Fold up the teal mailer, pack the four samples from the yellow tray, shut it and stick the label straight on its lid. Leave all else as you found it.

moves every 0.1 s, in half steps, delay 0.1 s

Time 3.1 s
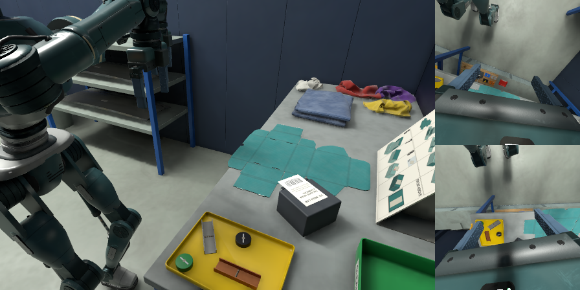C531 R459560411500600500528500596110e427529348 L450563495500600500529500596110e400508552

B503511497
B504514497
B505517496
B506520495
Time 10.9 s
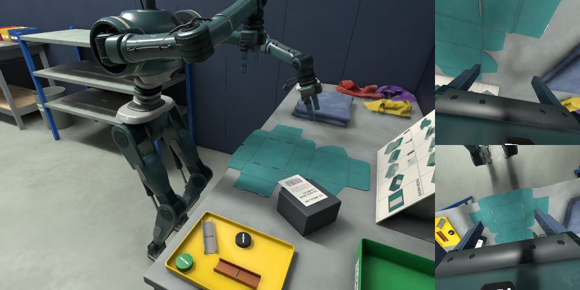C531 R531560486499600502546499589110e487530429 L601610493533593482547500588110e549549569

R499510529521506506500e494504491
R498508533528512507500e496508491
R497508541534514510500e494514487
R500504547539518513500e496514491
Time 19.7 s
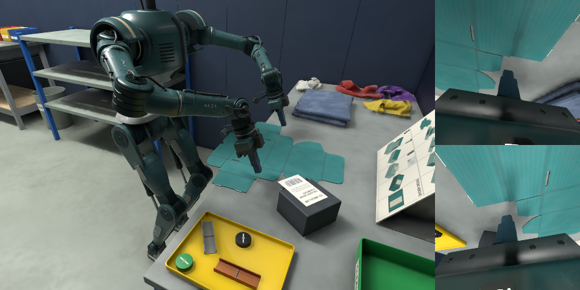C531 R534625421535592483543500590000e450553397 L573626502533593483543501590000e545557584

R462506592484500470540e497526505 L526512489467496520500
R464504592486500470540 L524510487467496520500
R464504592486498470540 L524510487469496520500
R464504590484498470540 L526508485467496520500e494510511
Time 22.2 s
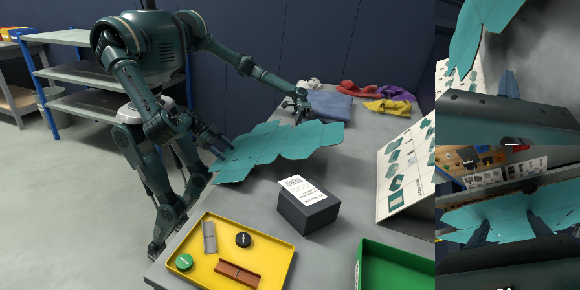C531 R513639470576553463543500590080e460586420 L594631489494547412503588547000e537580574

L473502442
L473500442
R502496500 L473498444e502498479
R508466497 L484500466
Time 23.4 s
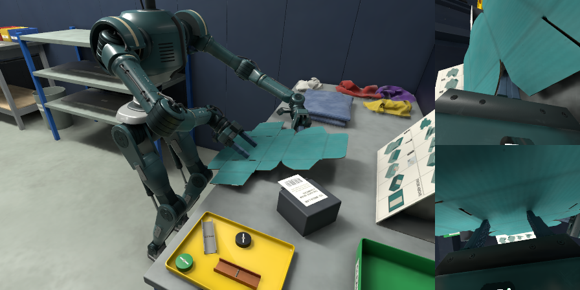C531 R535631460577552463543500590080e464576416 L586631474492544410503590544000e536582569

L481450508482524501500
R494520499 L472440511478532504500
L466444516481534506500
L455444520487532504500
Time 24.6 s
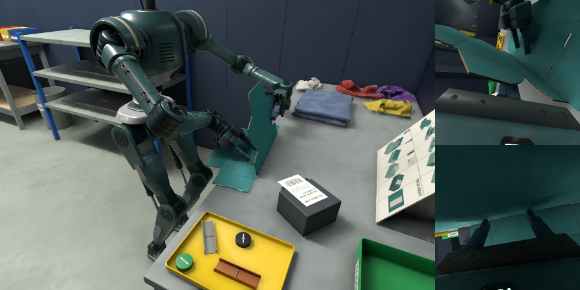C531 R535633460578551464543499590080e464577416 L553612489459528413512596525000e530582596

L461528519
L482518511
hold
hold
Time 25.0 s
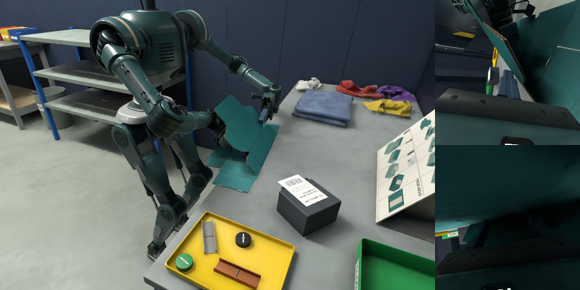C531 R535633460578551464543499590080e464577416 L545616492459527413512596525000e527583600

L500502502
L504498499
L529482491500496500500e514488489
L555466480500494500500e526482475
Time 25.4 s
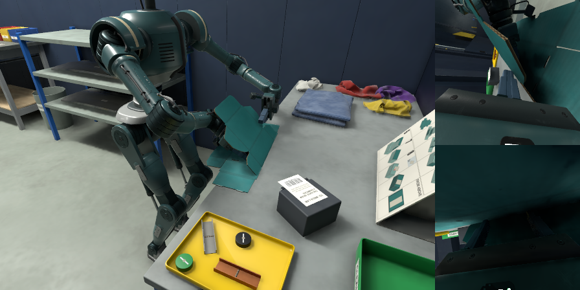C531 R535633460578551464543499590080e464577416 L547614492459527413511596525000e528582599

L574468470
R496514501501500506500 L577480466
R498514498507500517500 L577496464
R498516498514500530500 L573510466
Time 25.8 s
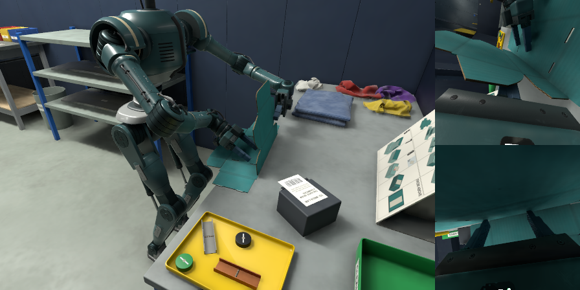C531 R536633460576555465543499590080e464576416 L563610485461527412511596525000e534580586

R498516498517500538500 L562520472500498500500
R496516499517500538500 L549522477500496500500
R496516499517500538500e511474492 L536522483500492500500
R496516499517500538500e513474496 L528520487502486500500
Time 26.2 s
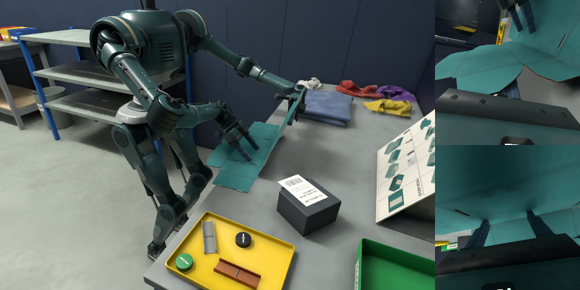C531 R536634460560575472543499590080e466570413 L574614480463527411510596525000e537580573

R496518499517500538500 L526520489502484500500
R496518499515500536500 L526520495502484500500
R494518499515500536500 L532514533506490497500
R494518499517500538500 L538506576511496496500e510480545
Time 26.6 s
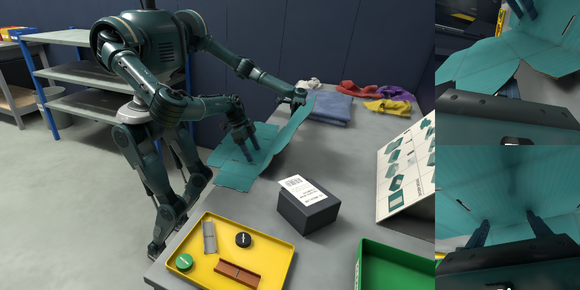C531 R537634460539590482543499590080e468566413 L579618482472529409508596528000e536581573

R494518499517500538500 L528502599517500491500e509472570
R494518499515500536500 L505504595518502487500
R494518499514502534500 L465508574519504482500
R494518499514502534500 L431510553520506478500
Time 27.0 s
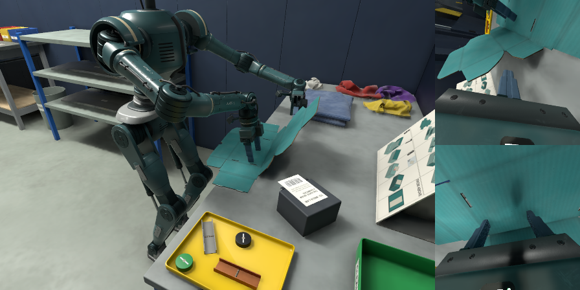C531 R537635459515599494543499590080e472565416 L580619501475543413517590540000e536576591

R494518499514500534500 L408510543522508474500
R494518499515500536500 L404510542519510472500e471458595
R494516499515500536500 L402510532520508474500
R492516499514502534500 L402512520520504476500
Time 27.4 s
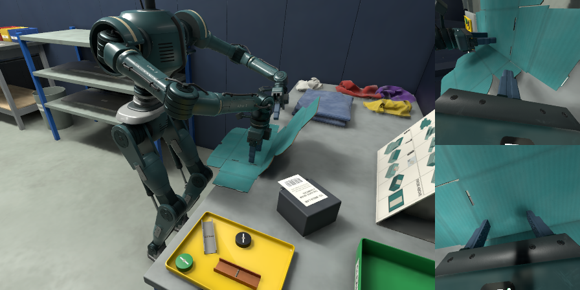C531 R537635459490599506543499590079e477565422 L560620509481560423536578551000e529568611

R492518499508502523500e520502529 L401514502519500480500
R492518499 L402516485517496483500
L404516477515494483500
L404516475515494483500
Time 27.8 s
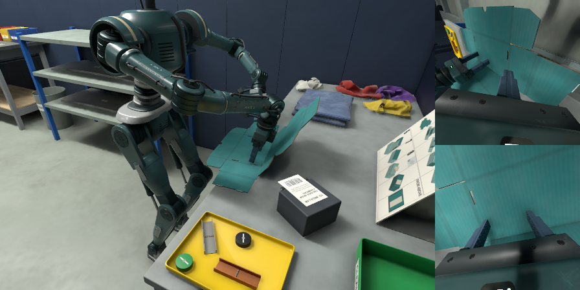C531 R537635459481598510543499590079e480564426 L538623507491571430545565561000e527564616

L404514477515494483500
L404514477515494483500
L406514475515494481500
L408516474515492481500
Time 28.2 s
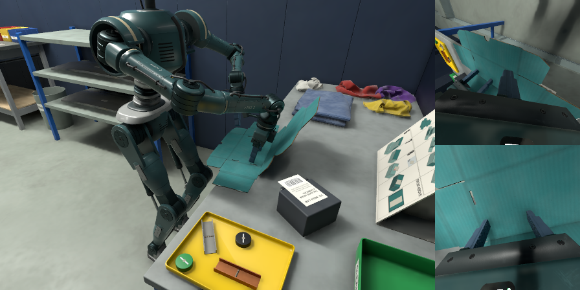C531 R537635459481598509543499590079e480564425 L517626502503579438550552569000e526574610

L415530471511492480500
L427546467506494477500
L450564462501494471500
R492518499501500504500 L472576460496496468500
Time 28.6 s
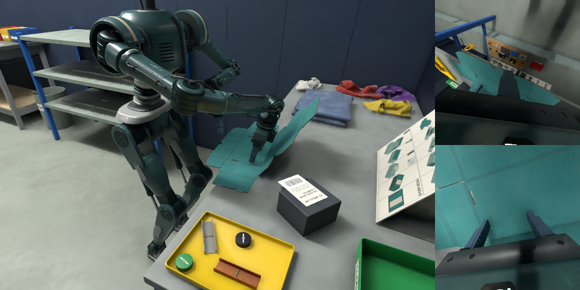C531 R537635459481598509543499590079e480564425 L501635495519580443554540574000e518593596

L504580465494498467500
L532572474490498465500
L532546484492500477500
L515520495
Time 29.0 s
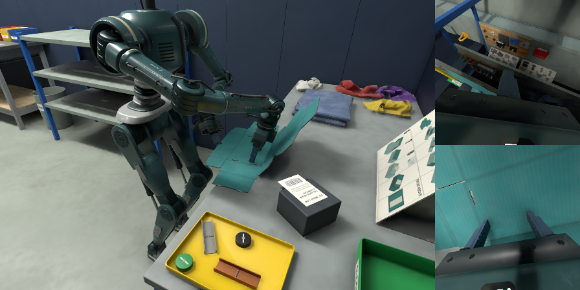C531 R537635459481598510543499590079e480564426 L504649490537571439560532573000e510601592

L506504499500500498500
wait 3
L502500500
L504500499
hold
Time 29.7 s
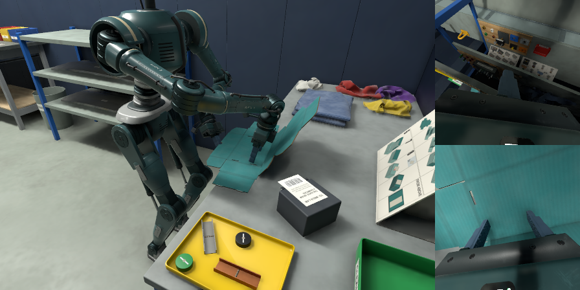C531 R537635459481598510543499590079e480564426 L504649490537570439561531573000e510601593

hold
hold
L519486490
L532470484e528486489
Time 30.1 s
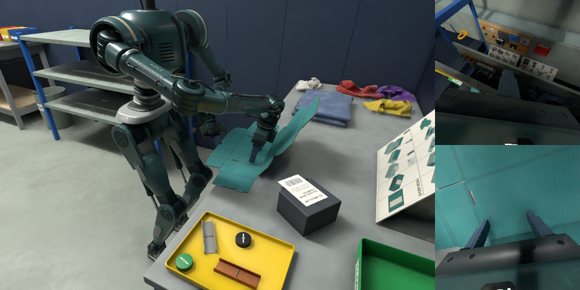C531 R537635459481598510543499590079e480564426 L506648489537570439561531573000e511601592

L524454489e529484491
L506446497e520488496
L506442497
L511442494
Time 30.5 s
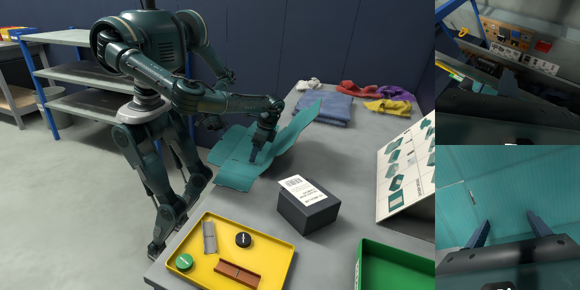C531 R537635459481598510543499590079e480564426 L509637488537570439561531573000e516598591

L521442490
L530446484
L539454481
L547462477e533478482
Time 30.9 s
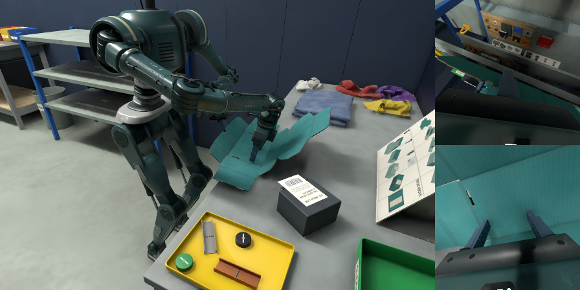C531 R537634459481598509543500590079e480564426 L514626486537570439561531573000e520595589

L552472474
L562480472
L568492469
L568502469498498498500
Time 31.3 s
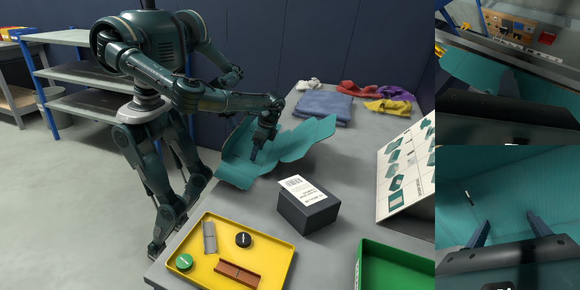C531 R538633459481598510545500589079e480563426 L523624481536571440561531573000e525591586

L556506473
R488524500 L538512485
L521506492
hold
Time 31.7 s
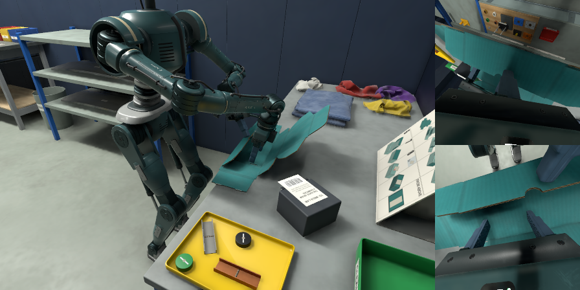C531 R537635459482598510544499590079e480564426 L531625478537571439560531573000e527590585

hold
hold
L495490507e505494505
L483480517
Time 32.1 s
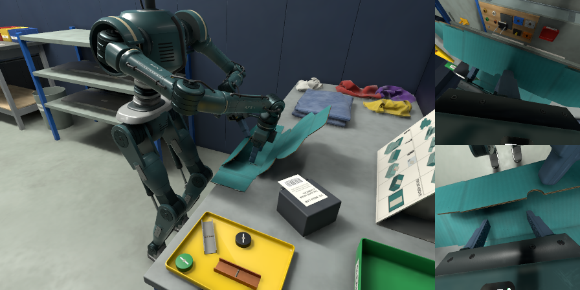C531 R537635459481598510544499590079e480564426 L530624479537570439561532573000e527590585

L474484525
L468494526
L460506524
L461516521
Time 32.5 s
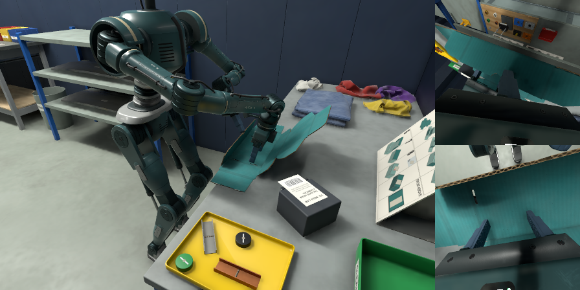C531 R537635459481598510544499590079e480564425 L523622484537570439561532573000e525591588

L467522522
L476522523500502502500
L491524530499506508500
L506526544497510517500e508456566
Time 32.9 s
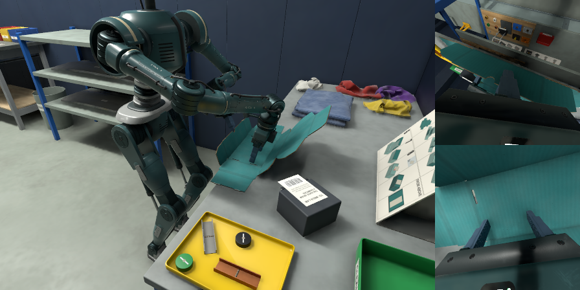C531 R537635459481598510544499590079e480564426 L518626489534571438561533572000e522591594

L522528553496516525500
L531526555497518529500
L537524558496518531500
L541522560496516531500
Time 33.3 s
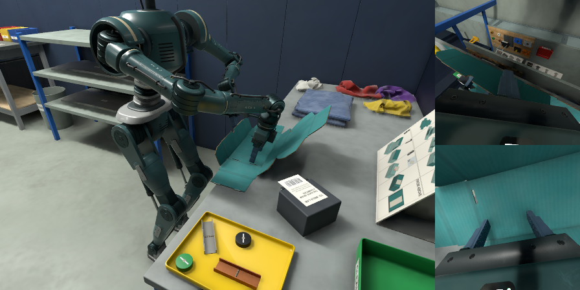C531 R537635459481598510544499590079e480564426 L523632501512574434562547563000e525576610

L542516553497510527500e517424536
L538514542498506521500e519436517
L533514537497506519500
L537506526497504517500
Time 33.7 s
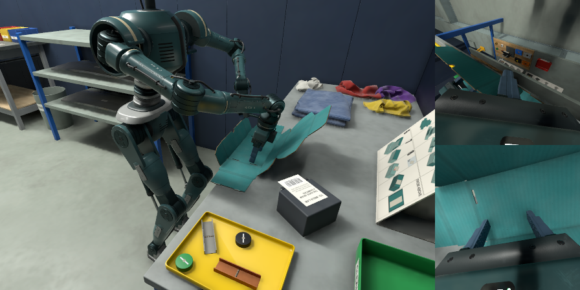C531 R537635459481598510544499590079e480564426 L531635511496573431557558559000e528562616

L543488502
L545476480
L542470462
L531474450
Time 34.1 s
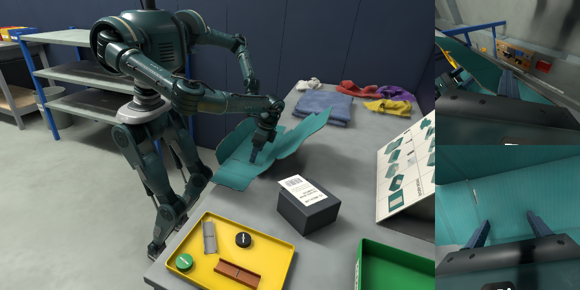C531 R537635459482598510544499590079e480564425 L540632509493572431555560558000e532559613

L518478444
L504484442
L489490441
L480498449e517512462
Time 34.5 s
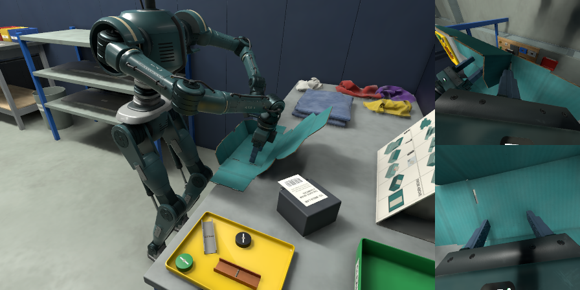C531 R537635459481598510544499590079e480564426 L541628497493572431555560558000e536562604

L479502465
L485504482
hold
L497502496
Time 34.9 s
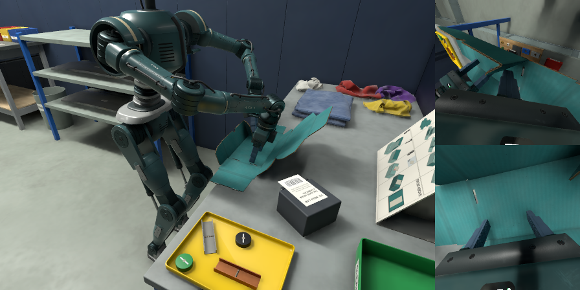C531 R537635459481598510544499590079e480564425 L538628492493572431555561558000e538563601

hold
hold
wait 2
L498502500
L498504500
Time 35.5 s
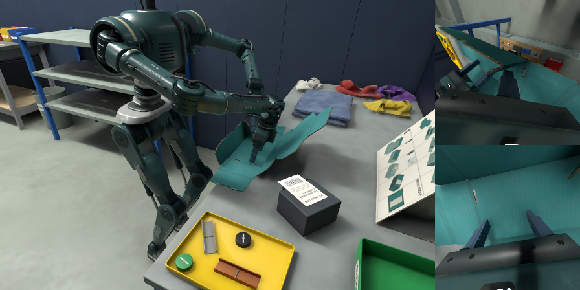C531 R537635459481598510544499590079e480564425 L538628492493572431555561558000e538563601

hold
hold
hold
L519502517500502500500
L537502534500506500500
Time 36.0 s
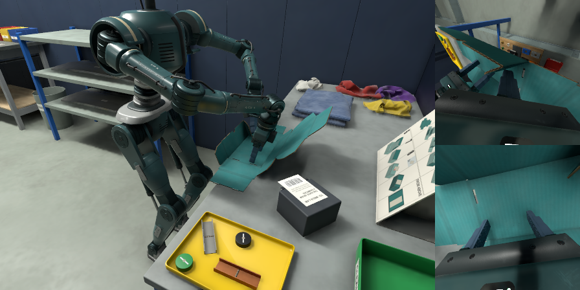C531 R537635459481598510544499590079e480564425 L538629492493572431555561557000e537563601

L535504548
L524506553500502502500
L532506553502502510500
L553500543503502518500
